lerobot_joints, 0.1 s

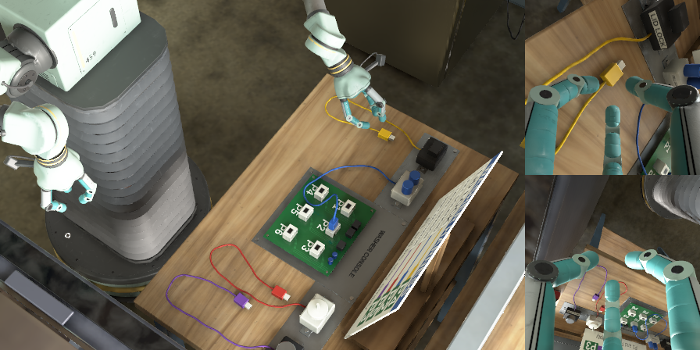R joints -8 133 14 113 -76 92 89, 363 -372 283, 0 0 -100, 0 100 0, 34, tips 0 -26 147, 21 12 147, -21 12 147. L joints 85 48 -97 89 -143 60 41, 689 306 52, 66 -1 -75, 75 0 66, 34, tips 0 25 146, 22 -12 146, -22 -12 147. Torso joints 368. Base. Camera 1202 -817 1701, -33 42 -84, 81 58 -2
{"right_j1.pos": -7.5, "right_j2.pos": 133.4, "right_j3.pos": 14.4, "right_j4.pos": 112.9, "right_j5.pos": -75.9, "right_j6.pos": 92.3, "right_j7.pos": 89.2, "right_grip.pos": 24, "right_thumb_x.pos": 0.0, "right_thumb_y.pos": -25.5, "right_thumb_z.pos": 147.1, "right_index_x.pos": 21.1, "right_index_y.pos": 12.2, "right_index_z.pos": 146.8, "right_middle_x.pos": -21.1, "right_middle_y.pos": 12.2, "right_middle_z.pos": 146.7, "left_j1.pos": 84.9, "left_j2.pos": 47.8, "left_j3.pos": -96.6, "left_j4.pos": 89.0, "left_j5.pos": -143.0, "left_j6.pos": 59.9, "left_j7.pos": 40.5, "left_grip.pos": 24, "left_thumb_x.pos": 0.0, "left_thumb_y.pos": 24.8, "left_thumb_z.pos": 146.4, "left_index_x.pos": 21.9, "left_index_y.pos": -12.5, "left_index_z.pos": 146.3, "left_middle_x.pos": -21.9, "left_middle_y.pos": -12.4, "left_middle_z.pos": 146.6, "t1.pos": 367.7, "forward.pos": 0.0, "left.pos": 0.0, "turn_left.pos": 0.0}

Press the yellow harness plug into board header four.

{"right_j1.pos": -7.6, "right_j2.pos": 133.4, "right_j3.pos": 14.4, "right_j4.pos": 112.9, "right_j5.pos": -75.9, "right_j6.pos": 92.3, "right_j7.pos": 89.2, "right_grip.pos": 24, "right_thumb_x.pos": 0.0, "right_thumb_y.pos": -26.1, "right_thumb_z.pos": 146.9, "right_index_x.pos": 20.9, "right_index_y.pos": 11.9, "right_index_z.pos": 146.6, "right_middle_x.pos": -20.9, "right_middle_y.pos": 11.9, "right_middle_z.pos": 146.6, "left_j1.pos": 83.6, "left_j2.pos": 46.6, "left_j3.pos": -96.4, "left_j4.pos": 88.0, "left_j5.pos": -147.2, "left_j6.pos": 59.6, "left_j7.pos": 44.2, "left_grip.pos": 24, "left_thumb_x.pos": 0.0, "left_thumb_y.pos": 25.6, "left_thumb_z.pos": 146.5, "left_index_x.pos": 21.6, "left_index_y.pos": -12.4, "left_index_z.pos": 146.2, "left_middle_x.pos": -22.3, "left_middle_y.pos": -12.8, "left_middle_z.pos": 146.7, "t1.pos": 367.7, "forward.pos": 0.1, "left.pos": 0.1, "turn_left.pos": 0.0}
